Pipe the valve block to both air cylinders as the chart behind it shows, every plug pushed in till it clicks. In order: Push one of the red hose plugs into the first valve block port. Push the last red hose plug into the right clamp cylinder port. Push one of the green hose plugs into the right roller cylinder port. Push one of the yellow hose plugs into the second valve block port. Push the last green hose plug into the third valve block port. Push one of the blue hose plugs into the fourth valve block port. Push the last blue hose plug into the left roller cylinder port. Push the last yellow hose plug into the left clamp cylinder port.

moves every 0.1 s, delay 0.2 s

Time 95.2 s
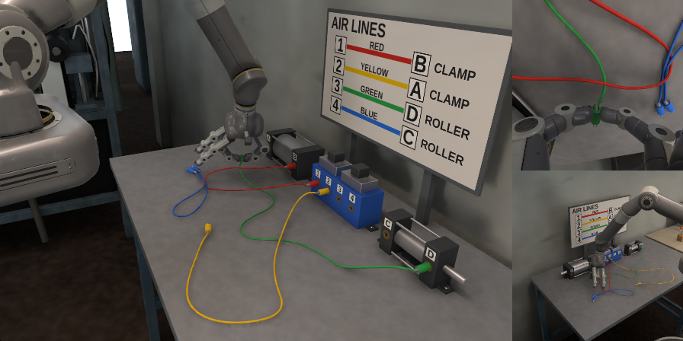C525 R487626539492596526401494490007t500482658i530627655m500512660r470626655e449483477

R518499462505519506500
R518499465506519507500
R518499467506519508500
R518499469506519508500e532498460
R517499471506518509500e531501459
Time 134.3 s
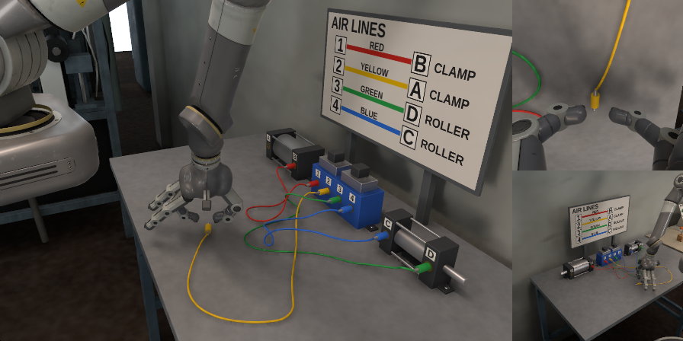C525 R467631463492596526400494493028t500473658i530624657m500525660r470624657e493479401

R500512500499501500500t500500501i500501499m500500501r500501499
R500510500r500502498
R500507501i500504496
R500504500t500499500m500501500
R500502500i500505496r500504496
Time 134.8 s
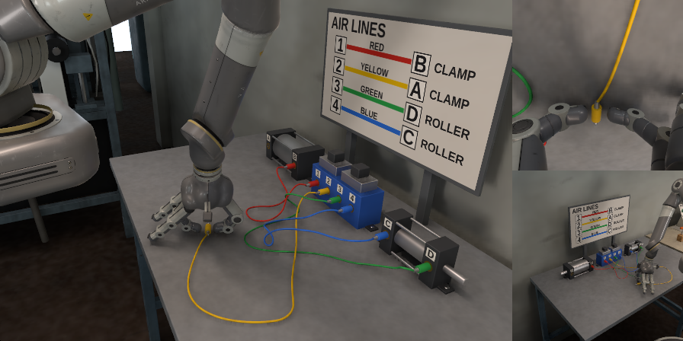C525 R468637464492597525400494494025t500474658i530621660m500523660r470622660e496485401

hold
Ri500503497
hold
Rt500503501m500496500r500503497
Rt500504501m500495500
R499500500m500495500r500503497
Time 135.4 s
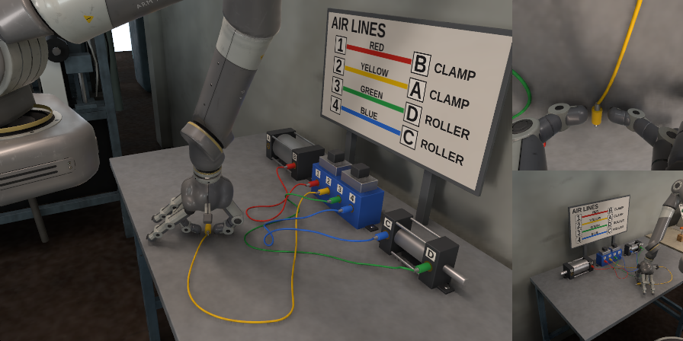C525 R468638464493597525400494493026t500475657i530625657m500524660r470622659e497487401

Rt500503501m500495500
R499500500t500503500m500495500
Rt500503500m500495500
Rt500504500m500495500
Rt500504500m500495500
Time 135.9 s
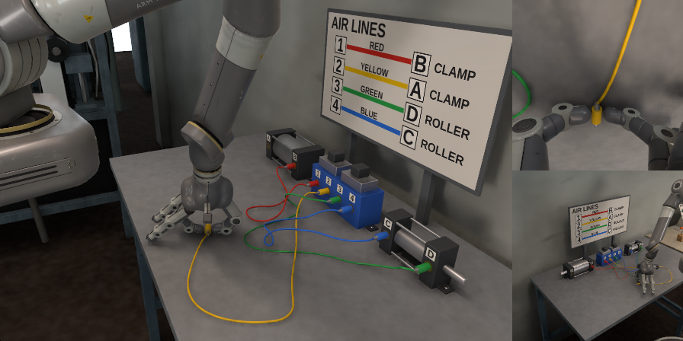C525 R468638464493597525400494494015t500479658i530625657m500517660r470621660e497486401

Rt500501499i500499501m500497498
Rt500504497i500494505m500490494r500500499
Rt500509494i500493506m500483489r500497503
Rt500511494i500492506m500482489r500494505
Rt500512494i500492506m500482490r500494505
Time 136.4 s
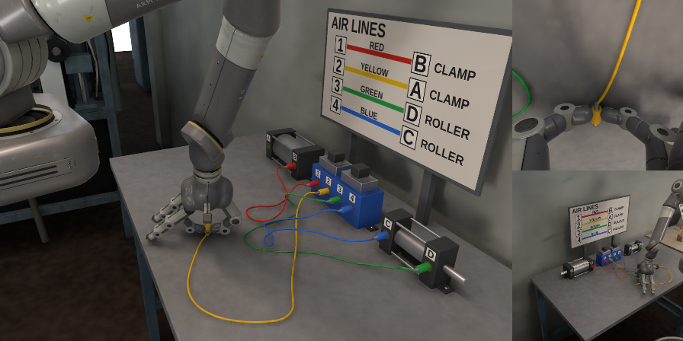C525 R468638464492597525400494494008t500482657i530622659m500513659r470619662e497486401

Rt500509496i500492506m500486493r500492506
Rt500507496i500492505m500488494r500493505
Rt500508495i500492505m500486492
Rt500510495i500492505m500484491
Rt500511494i500492505m500482489
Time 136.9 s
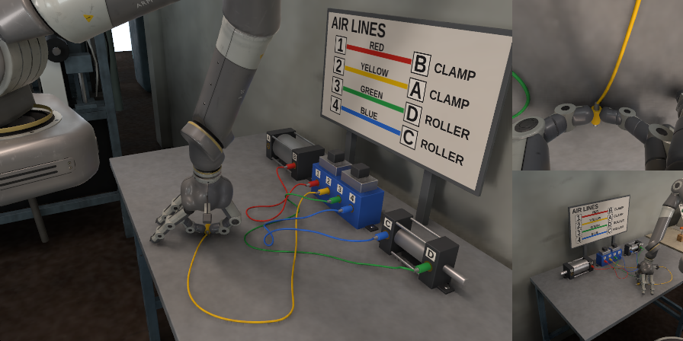C525 R467637464492597525400493494007t500482657i530615664m500512660r470610669e497486401

Ri500492505m500481489
Rt500512493
Ri500507495r500504497
Ri500511492r500505496
Ri500511491r500506496
Ri500509492r500508494
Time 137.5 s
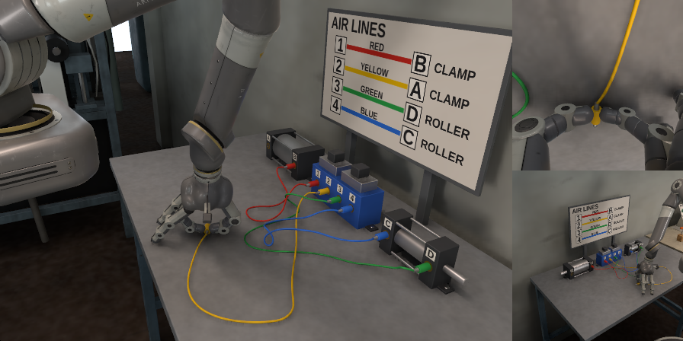C525 R467637464491597525400493493007t500482657i530614665m500512660r470609670e496486402

Rm500480488r500509493
Ri500502498r500506495
Rr500505495
hold
hold
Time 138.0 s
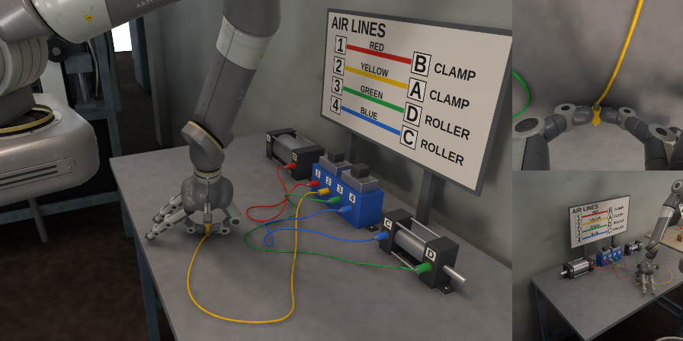C525 R468638464492597525400494494007t500482657i530627654m500512660r470620661e497486401

hold
R500492500
R500483502
R502475510501503501500
R504472521502507502500
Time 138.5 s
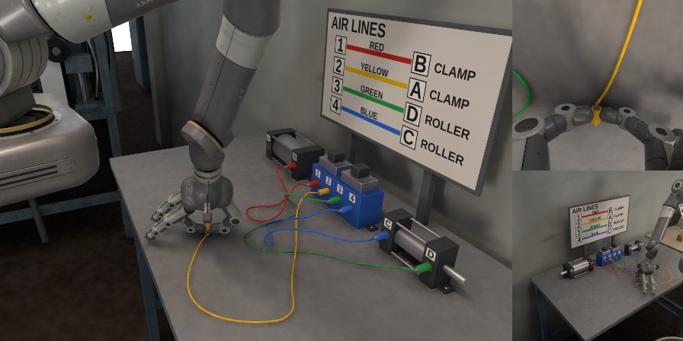C525 R468636464492597525400494494007t500482657i530626655m500512660r470623658e496485401

R507473536504511504500
R509477550505515505500
R511484556505518506500
R511489557506519508500
R512492554507519508500
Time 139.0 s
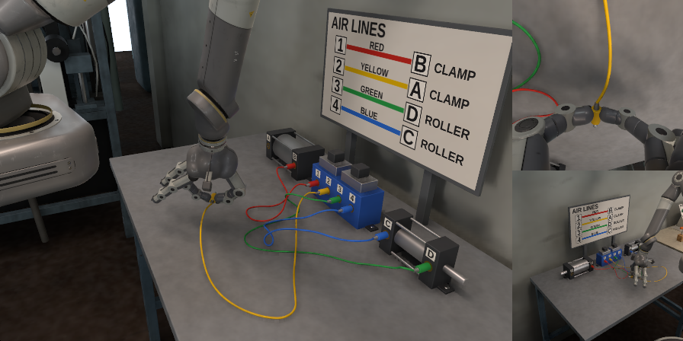C525 R470622479492595531401488510006t500482657i530626655m500512660r470623658e489472409

R511494552507519508500
R512496551507519509500
R512498551507519510500
R512500551507519511500e513533506
R512501551507518511500e511535509
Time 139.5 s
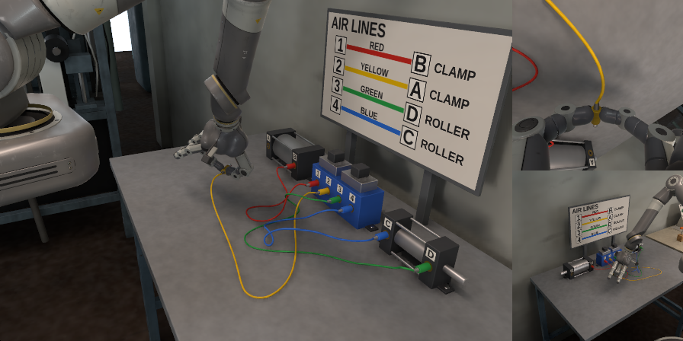C525 R476618510491589544414471542006t500482657i530626655m500512660r470623658e493481416

R514502552507518511500e509535512
R514503554507518511500e507537516
R515506556507517511500
R517508556506515511500
R517511550505513510500
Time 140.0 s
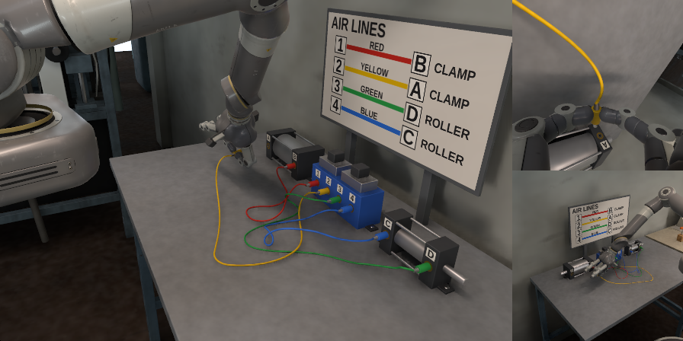C525 R482618539490581557442448563006t500482657i530626655m500512660r470623658e498500423

R517512543505510507500
R516513533503505504500
R515513523502502501500
R513512513501501499500
R510508506
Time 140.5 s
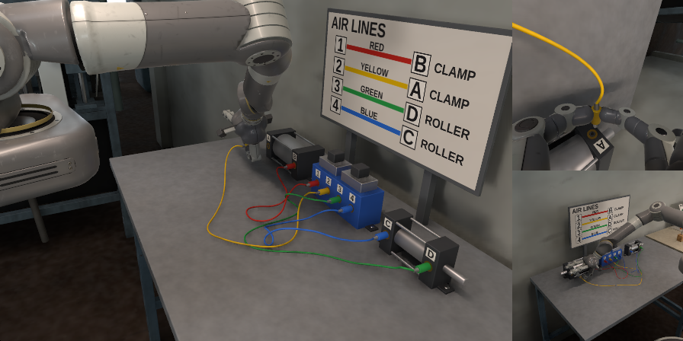C525 R490624565489575565466436569006t500482657i530626655m500512660r470623658e497522435

R506505502
hold
hold
hold
R503500501
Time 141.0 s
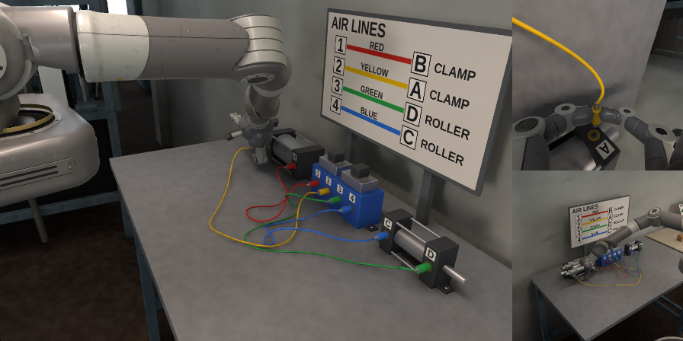C525 R494627569490575566466435568006t500482657i530626655m500512660r470623658e496529437

R505500502500501499500
R506500503
R506500503501501499500
R506501502
R506500502500501500500
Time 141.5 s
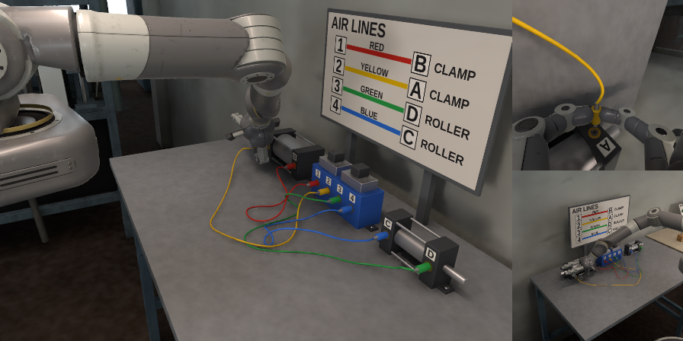C525 R496627570492575566466436569006t500482657i530626655m500512660r470623658e495529438

R507499503500501500500
R507500503
R506501503
R507500503
R508499503
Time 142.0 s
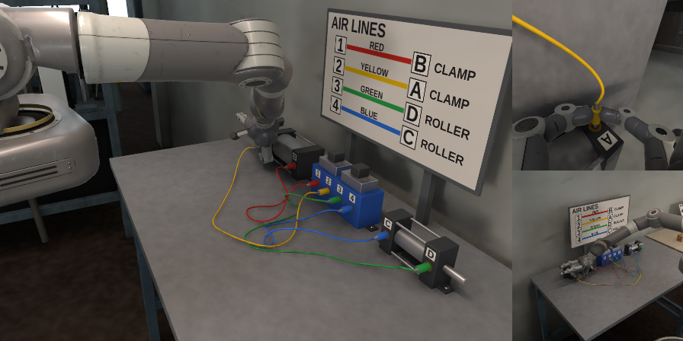C525 R499628572493574566467435569006t500482657i530626655m500512660r470623658e495531438

R509499503
R509499503
R511498503
R510498503
hold
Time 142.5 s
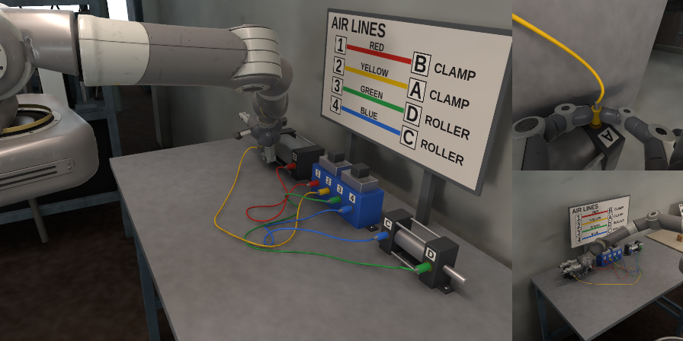C525 R501628573492575566467435569006t500482657i530626655m500512660r470623658e494533439

R503499501
R501500500e501503498
R500500499e501502498
R499500499
hold
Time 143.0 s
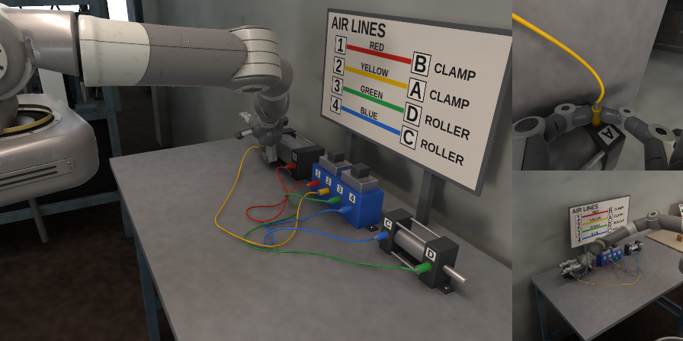C525 R502628573493574567467435569006t500482657i530626655m500512660r470623658e495534439

hold
R501500500t500509495m500485491r500502499
R502500500t500503498m500494497r500501500
R503500501t500499500m500501500r500499501
R503500501t500498500m500502500
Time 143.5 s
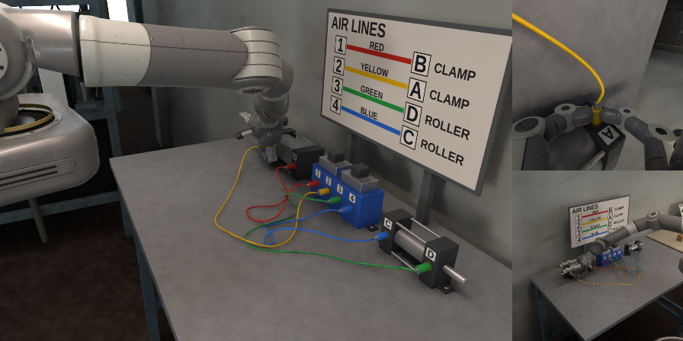C525 R502628573493574566467435569007t500482658i530626655m500512660r470625657e495534439

Rt500496500m500503500
R500500500t500495500m500504500
R496498497t500488500i500499501m500514499r500501499
R494495493t500487500m500517499r500502498
R493491490i500499502m500513500
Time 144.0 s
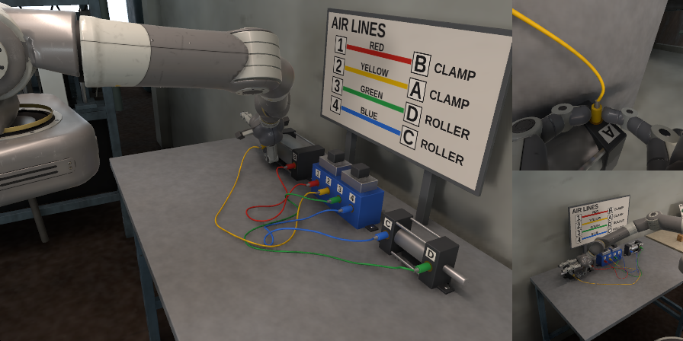C525 R503628573493574567467435569015t500478658i530626655m500517660r470622659e495534439

R491487487
R486483484
R481479483
R477474485t500500501e501460492
R473470488e497457497
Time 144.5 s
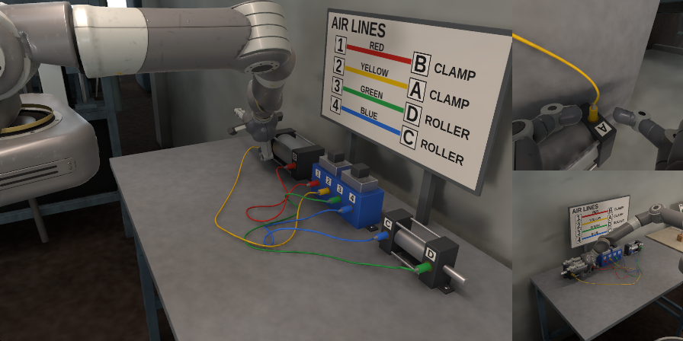C525 R497621566493574567467435568042t500466657i530625656m500531660r470624657e497524434

R470469492e493456501
R469469495e491461503
R471472497
R476476497
R481481497
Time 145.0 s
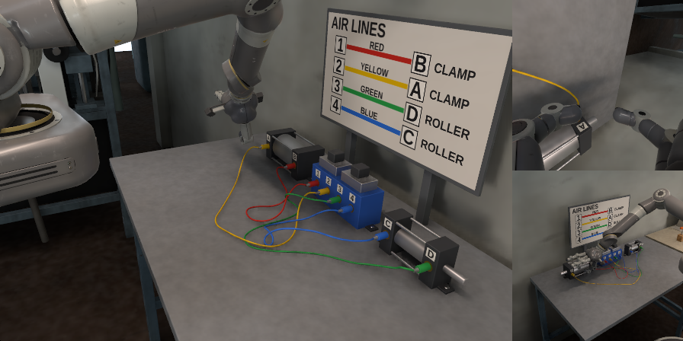C525 R482604561493574567466435569042t500466658i530625657m500531660r470624657e495500433

R485485497
R490490497
R493493497
hold
R499499500
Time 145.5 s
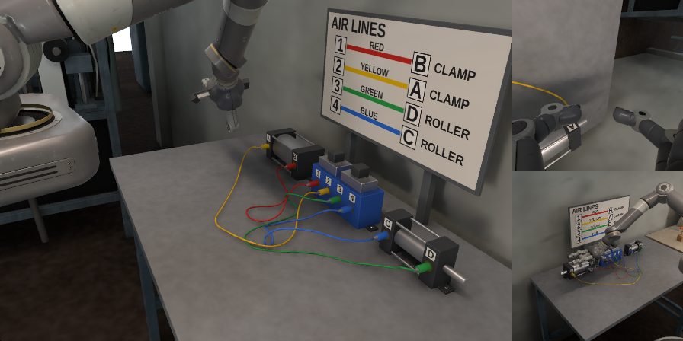C525 R474596559493574567467435569042t500466658i530625657m500531660r470624657e492490432

hold
hold
hold
hold
hold
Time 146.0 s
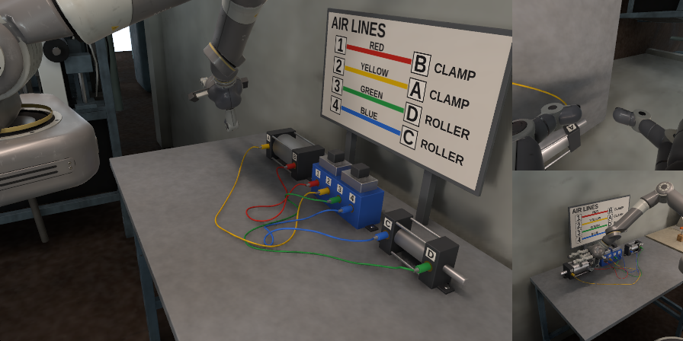C525 R473595559493574567467435569042t500466658i530625657m500531660r470624657e492489432

hold
hold
hold
hold
hold
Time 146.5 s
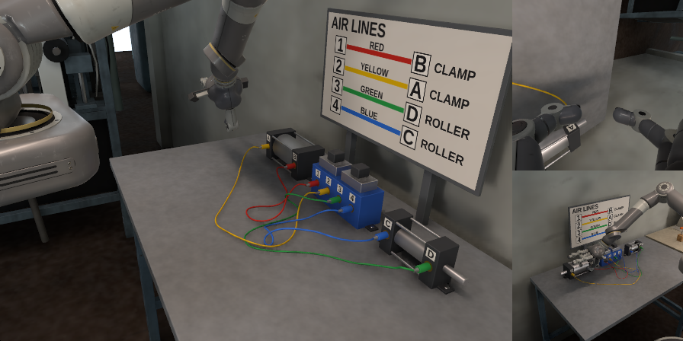C525 R473595559493574567467435569042t500466658i530625657m500531660r470624657e492489432

done
